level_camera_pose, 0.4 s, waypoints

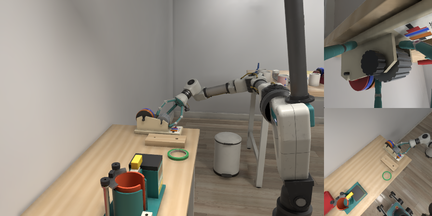R -4 537 1468, -65 55 -53, 27 -48 -84, 95, tips 0 -54 200, 47 27 199, -46 27 199. Base. Camera 596, 0 30 95, 100 2 0
R499634617435555447527452416095t500500500i500500500m500500500 B500500500

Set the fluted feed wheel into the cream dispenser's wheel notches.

R509621625435555447527452416096
